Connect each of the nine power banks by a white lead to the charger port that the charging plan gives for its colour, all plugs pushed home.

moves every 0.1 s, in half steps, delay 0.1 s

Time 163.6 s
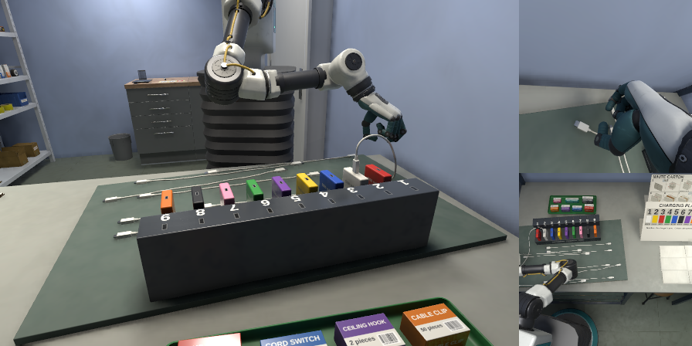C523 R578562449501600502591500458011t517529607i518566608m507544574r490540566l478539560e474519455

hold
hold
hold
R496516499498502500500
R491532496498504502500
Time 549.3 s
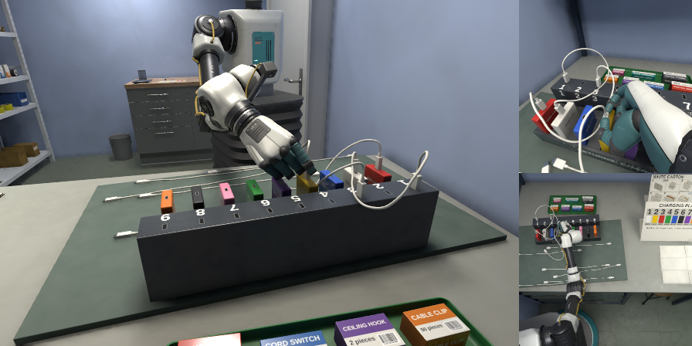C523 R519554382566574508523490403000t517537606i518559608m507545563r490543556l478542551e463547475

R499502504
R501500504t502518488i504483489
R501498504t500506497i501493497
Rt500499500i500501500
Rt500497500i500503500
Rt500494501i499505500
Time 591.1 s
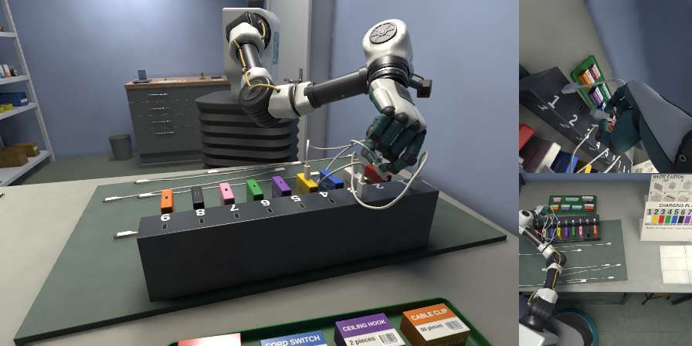C523 R541546363455587483530497405004t518533607i518559609m506545563r490543556l478541551e498531444

hold
hold
R502496502499500508500
R506498503495500515500
R509500504494500523500
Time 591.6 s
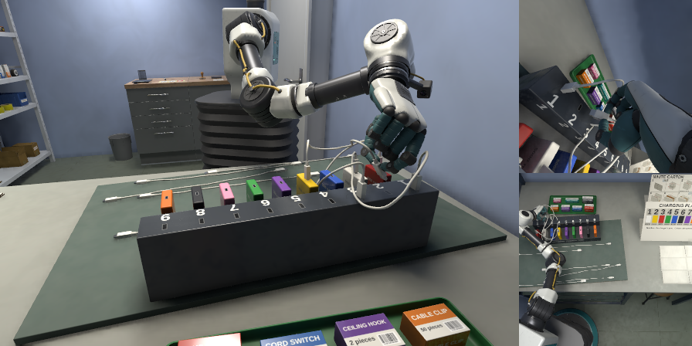C523 R542546363450585482530497405004t518533607i518559609m506545563r490543556l478541551e502532445

R512500502493500529500
R514500503492502533500
R516500503489502535500
R514500503489500537500
R513502505489500537500
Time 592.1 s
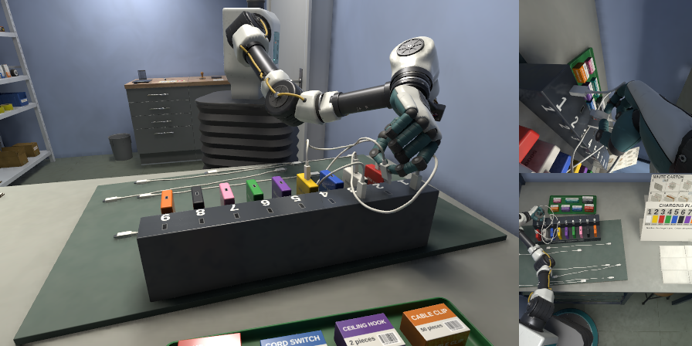C523 R544546363429567477529499404004t518533607i518559609m506545563r490543556l478541551e518534452

R511506504490500533500
R509510506493500525500
R503510505495500517500
R501508504496498511500
hold
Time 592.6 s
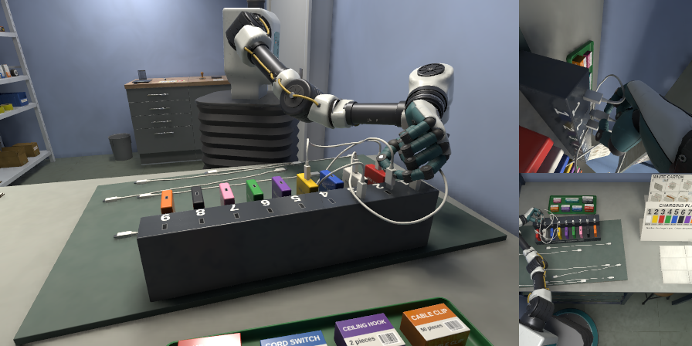C523 R546548363417549474530500404004t518533607i518559609m506545563r490543556l478541551e525534456

R497498504499500504500
hold
R500496502500500500500
hold
hold
hold
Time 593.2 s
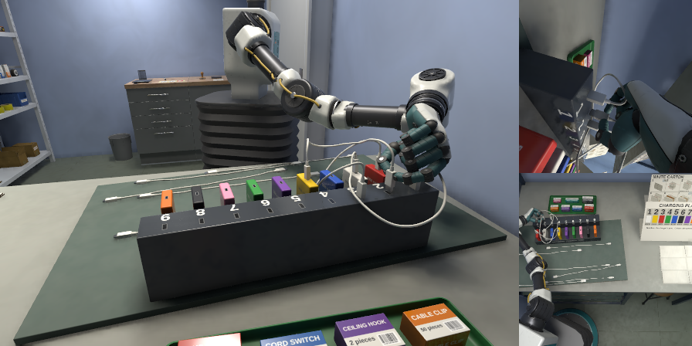C523 R547549363416548474530500405004t518533607i518559609m506545563r490543556l478541551e525534456

R497496504502500500500
R495498505504500501500
R497498504504500499500
R497496504
R497494504500500500500
hold
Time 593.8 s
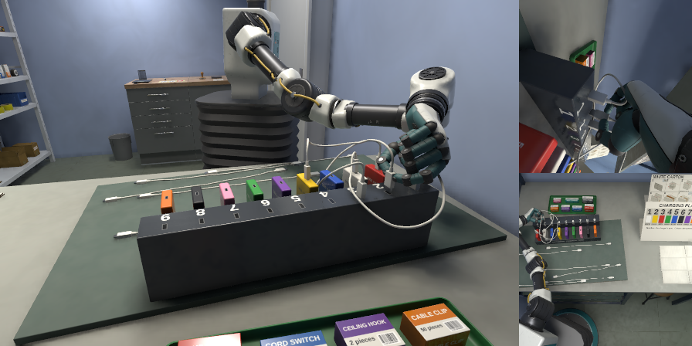C523 R546549363416549475530502405004t518533607i518559609m506545563r490543556l478541551e525533456

hold
R500496502
R500496502502500500500
R498498502
hold
R497500504
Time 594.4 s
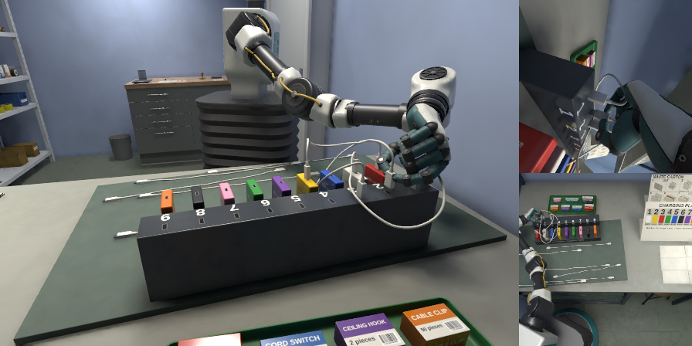C523 R546549363416549476530503405004t518533607i518559609m506545563r490543556l478541551e526533456

hold
R499498504
R497498504
hold
R498498502
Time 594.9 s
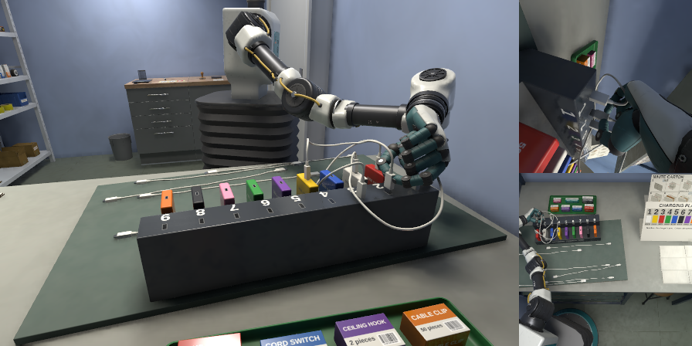C523 R546550363416549476530503405004t518533607i518559609m506545563r490543556l478541551e526533456

hold
hold
hold
R497498504
R497500504
hold
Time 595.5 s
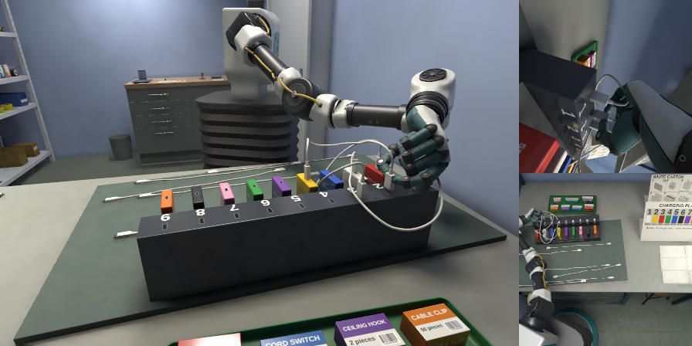C523 R546550363416549476530503405004t518533607i518559609m506545563r490543556l478541551e526533456

hold
hold
R499500504
R499500504498500500500
R497500504496500499500
R497502504496500499500
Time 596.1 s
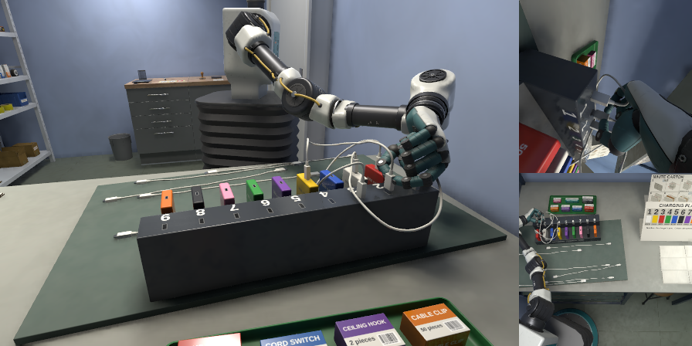C523 R546550363416549475530502405004t518533607i518559609m506545563r490543556l478541551e526534456

hold
R497502504498500500500
hold
hold
hold
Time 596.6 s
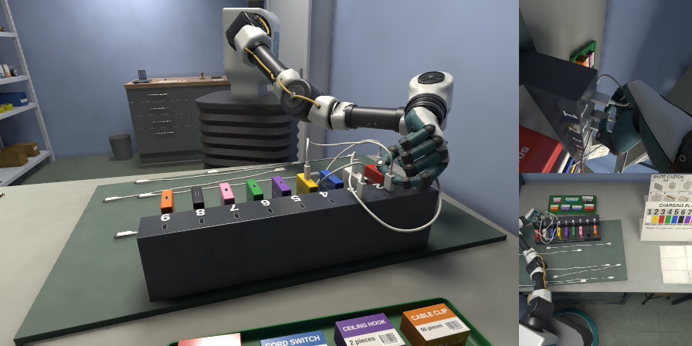C523 R546550363417549474530500405004t518533607i518560609m506545563r490543556l478541551e525534456

hold
R497502504
R497504504
R497506504
hold
R499506506
hold
R497506504
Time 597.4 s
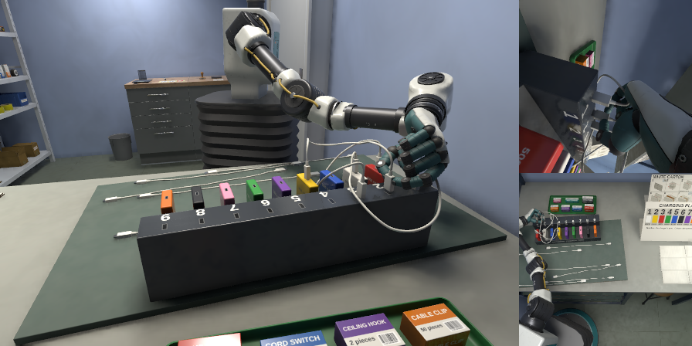C523 R546551363417549474530500404004t518533607i518560609m506545563r490543556l478541551e525534456

R497506504
hold
hold
R497498504
R497500504i505476483
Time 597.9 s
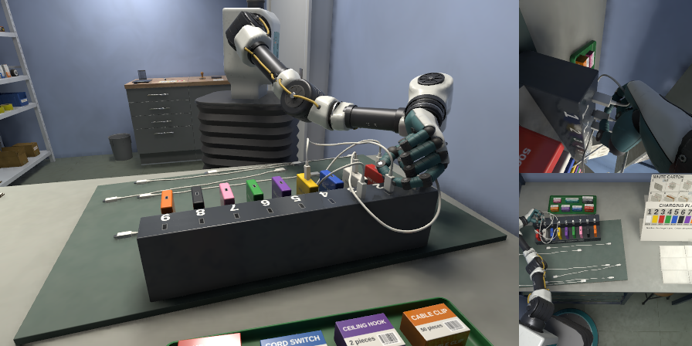C523 R546551363417549474530500404004t518533607i518560609m506545563r490543556l478541551e525534456

Rt502518489i504482488m500499503r500499502l501500501
Rt501505498i501495495m500498507r500499504l501498506
Rt500496500i499505499m500499507r500496507l501498505
Rt500494501i499506499m500499508r500498508l501498507
Rt500493502i499507500m500499504
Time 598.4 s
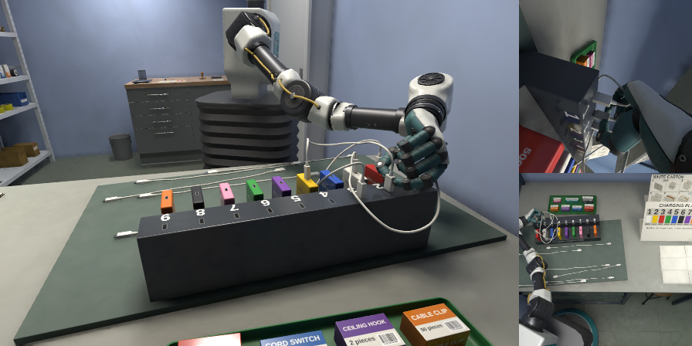C523 R546551363417549474530500404007t518531607i518563608m506544570r490540563l478539556e525534456

Rt500497500i500504500m500499503
R499494506i500501500m500501502
Rt500501499i500499500m500501502r500500501
hold
hold
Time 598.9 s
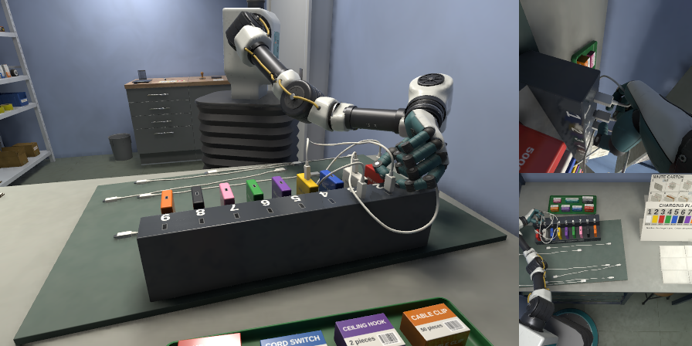C523 R546551363416549474530500404012t518528607i517566608m506544574r490540566l479539559e525535456

R498482502
R498468502498500500500
R494470501
R490486498
R490494498
hold
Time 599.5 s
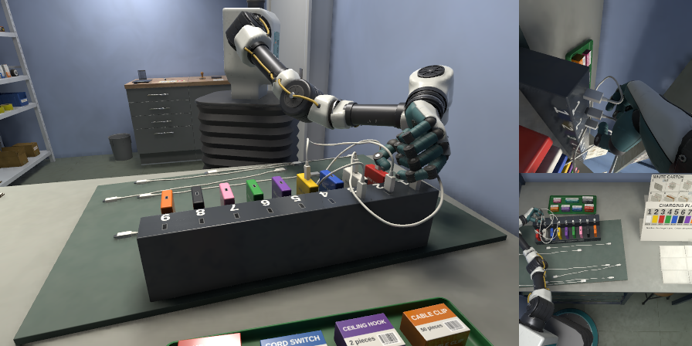C523 R546547363417549474530500404011t518528607i517566608m506544574r490540566l479539559e524534455

hold
hold
Rt500504500i501495500
R499496506
Rt500504500i501495500
Ri500495500
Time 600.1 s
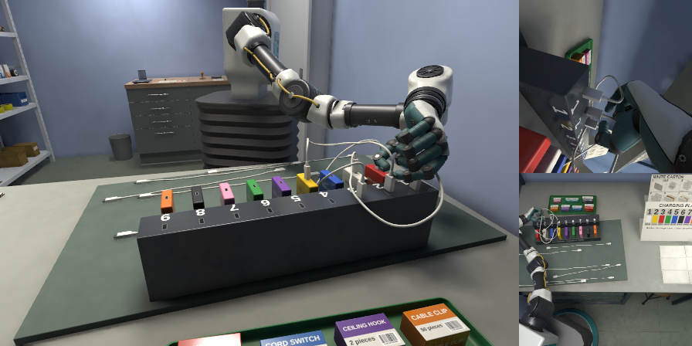C523 R545547363417548474530500405006t518532607i518561608m506544574r490540566l479539559e524534455

Rt500502500i500495500
Rt500498500i500495500
Rt500496500i501495500
Ri501495500
Ri501495500
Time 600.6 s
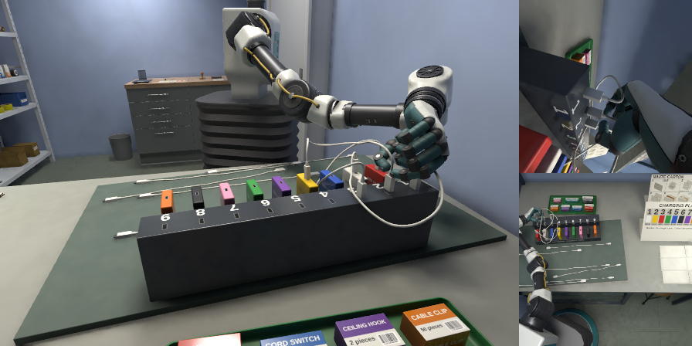C523 R545547363416548474530500404004t517530607i519554608m506544574r490540566l479539559e524534455

Rt500504499i500499499m500500499r500500499
R497502504t500508498i500497497m500500497r500500497l500501498
R497508504t501510497i501495496l501500497
R497512504t501507497i501494497m500500497r500500497l501500497
R499516504t501505498m500500497r500500497l501501497
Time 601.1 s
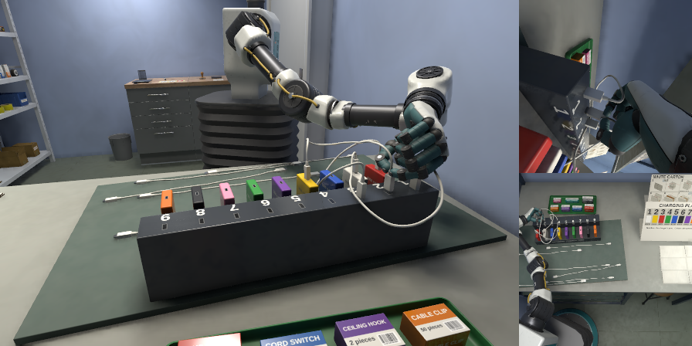C523 R545548363417548474529499404000t518536605i519552606m506544571r490540563l479539557e524534455

R500518502t501505498m500500497r500500497l501500498
R500518502i501494498m500500497r500500497l500500498
R497516504t500506498m500500497r500500497l500500498
R499518506m500500497l500500498
R499520506m500500497r500501497l500501498
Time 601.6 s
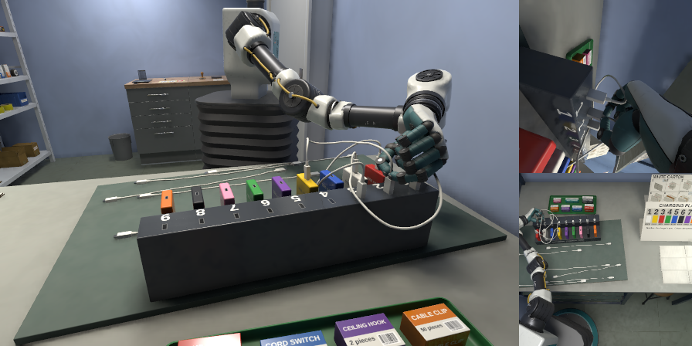C523 R545549363417549473530498404000t517537605i519552607m507544567r490540559l479540553e524534455

R499522506m500500497
hold
R499524506
Ri501493497m500501498r499501499l500501499
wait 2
R500502502502500500500r500502499
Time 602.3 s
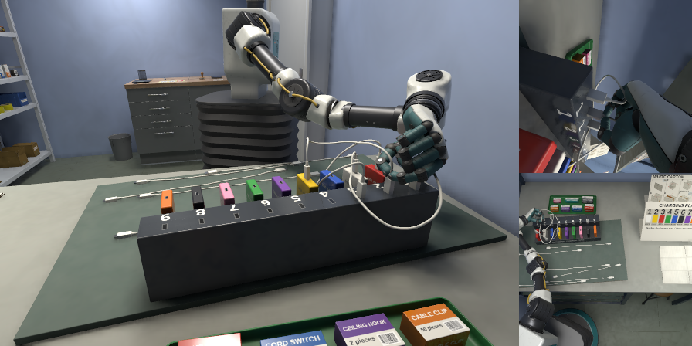C523 R545549363417549473529498404000t517537605i519552607m507545562r490542556l478541551e525534455

R499504504504500501500
R499500506
R499496506t501506497
R497494506t501502499i501498499m500500502r500499502l500500501
Rt500496500i499508500m500499504r500499504l501498505
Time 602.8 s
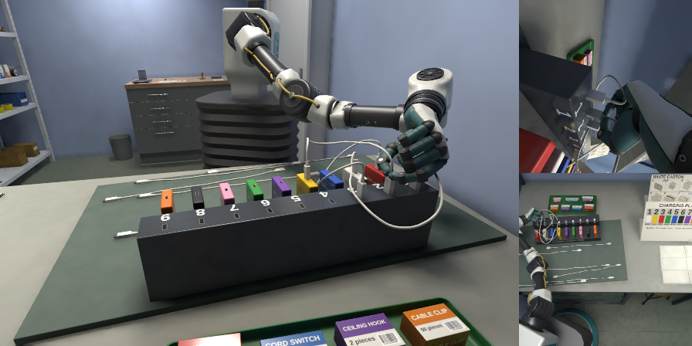C523 R545549363417549474529500404000t517536606i519552607m507545563r490543556l478541551e524534455

Rt500491501i498514500m500499510r500496507
Rt500490502i498514500m499501508r500498508l501498507
Rm500500506
Rt500498500m500500502l500500503
Rm500500502
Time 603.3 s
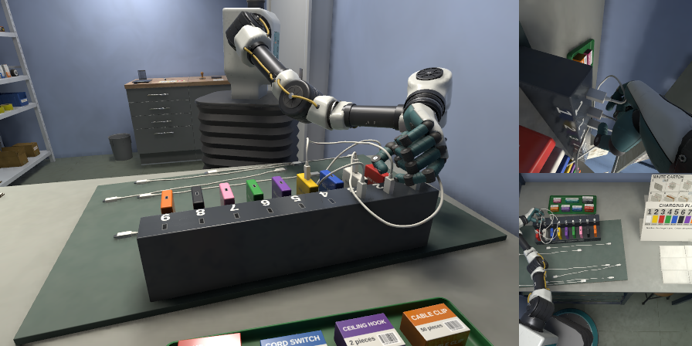C523 R545549363417549474529500404014t517527608i517567607m506544572r490540565l479539559e524534455

Rm500499502r500500501
hold
hold
R505482505t500501499i500499500
R515468509498500500500t500504498i500497499m500500498r500500499l500500499
R522454512t500501499i500499500m500501500r500500499l501500500
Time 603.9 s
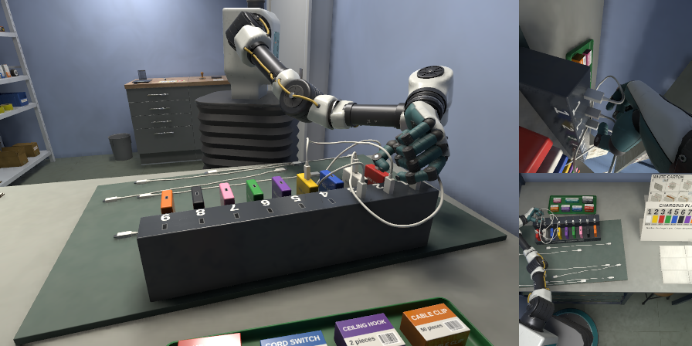C523 R547546363417549474529499404011t517528606i517566607m506543574r490540566l479539559e525533455

R528444513498498500500t500503499i500497499m500500499l500500499
R530428516t500501501i500498501m500500501r500500501l500500501
R531416520t500501500i500498500r500500501l500500501
R525404529498500500500t500500501i500499501
R518400544496500499500t500501500i500498500r500500499l501500500
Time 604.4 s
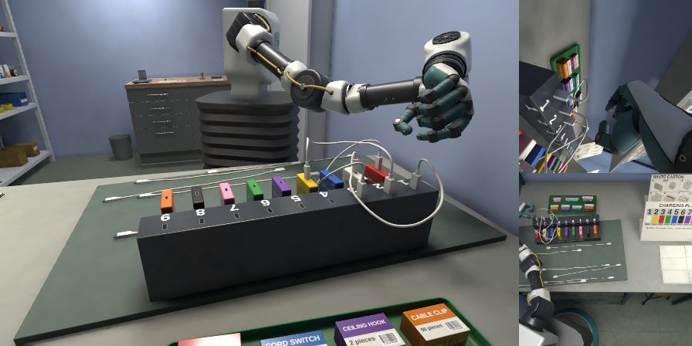C523 R554528367417549473530498405008t517531606i518564607m506543574r490540566l479539560e533526456

R508408565492500499500t500499500i500500501r500500499
R496422585491498496500t500500501r499500500
R486450599489496494500r500500501
R480474608489494492500
R479496614487492492500
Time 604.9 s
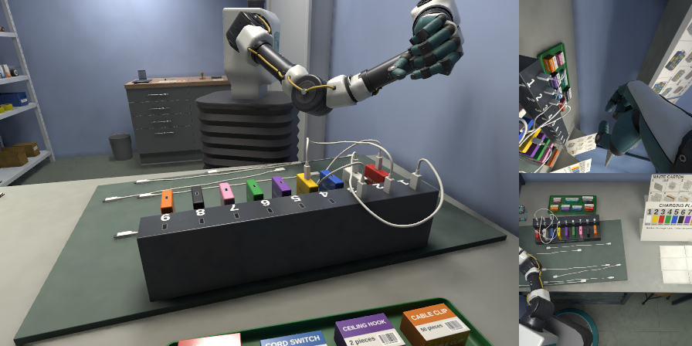C523 R554513387420550466533489406008t517531607i518564608m506543574r490540566l479539560e531535460

R478510616488490490500t500500499
R485530613488488486500
R493544604492488480500
R505562591497490473500
R518576577504492466500
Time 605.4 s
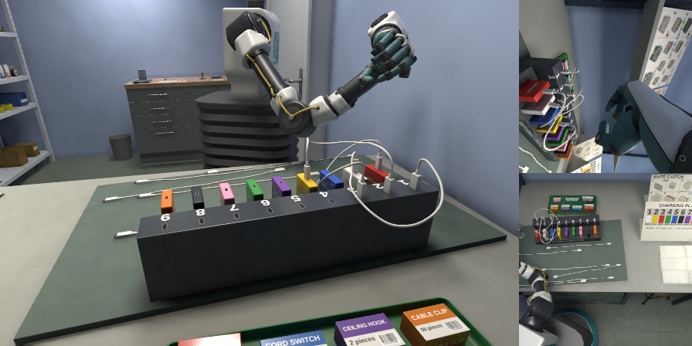C523 R552521413433558453540475412008t517531606i518564608m506543574r490540566l479539560e522553473

R531586563513494462500
R539588554520496461500
R541586552523500462500
R539582552523502462500
R533570551523504466500
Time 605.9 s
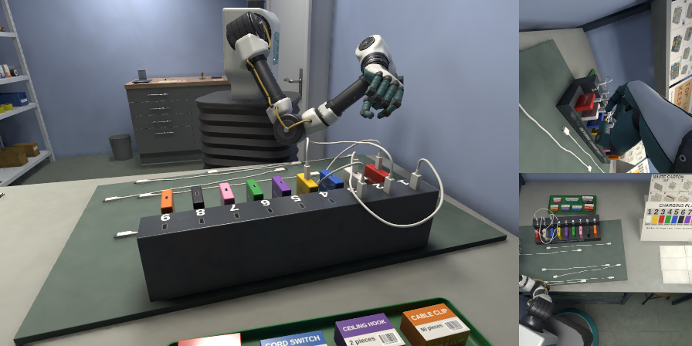C523 R563544427458583463534476409008t517531606i518564608m506543574r490540566l479539560e520562488

R528560548522504470500
R521544541517504477500
R515532529511502484500
R507516518508502491500
hold
